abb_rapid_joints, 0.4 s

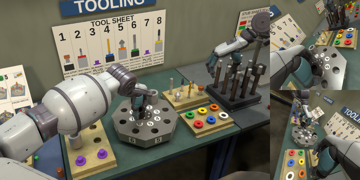R joints 106 68 -74 101 103 -61 -29, 722 -335 244, 0 0 -100, 55 84 0, 45, tips 22 25 153, 34 91 155, 9 91 154. L joints 107 45 -87 108 63 -55 29, 737 53 153, 0 1 -100, -77 64 0, 41, tips 22 -27 153, 34 -89 154, 8 -88 154. Torso joints 426. Base. Camera 64 318 766, 77 -29 -57, -37 -93 -4
T_ROB_R: MoveAbsJ [105.8,68.3,-74.4,100.6,103.2,-61.3,-28.9], vmax, fine, tool0;
T_ROB_R: g_MoveTo 45.4;
T_ROB_R: Set_thumb [21.6,25.4,153.0];
T_ROB_R: Set_index [33.6,91.1,154.6];
T_ROB_R: Set_middle [8.7,91.2,154.3];
T_ROB_L: MoveAbsJ [106.8,44.6,-86.7,108.2,63.5,-55.0,29.3], vmax, fine, tool0;
T_ROB_L: g_MoveTo 41.1;
T_ROB_L: Set_thumb [21.6,-27.3,152.9];
T_ROB_L: Set_index [34.2,-89.2,154.4];
T_ROB_L: Set_middle [8.3,-88.5,154.1];
Set_torso [425.9];
Set_base [0.0,0.0,0.0];

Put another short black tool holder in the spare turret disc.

T_ROB_R: MoveAbsJ [105.7,68.4,-74.4,100.7,103.2,-61.2,-28.9], vmax, fine, tool0;
T_ROB_R: g_MoveTo 45.7;
T_ROB_R: Set_thumb [21.6,24.9,153.2];
T_ROB_R: Set_index [33.5,90.9,154.3];
T_ROB_R: Set_middle [9.2,91.2,154.4];
T_ROB_L: MoveAbsJ [106.8,35.0,-87.1,107.9,57.5,-59.2,38.9], vmax, fine, tool0;
T_ROB_L: g_MoveTo 26.1;
T_ROB_L: Set_thumb [24.4,-57.6,144.3];
T_ROB_L: Set_index [31.8,-73.4,150.8];
T_ROB_L: Set_middle [8.3,-73.4,149.1];
Set_base [0.1,0.0,0.0];
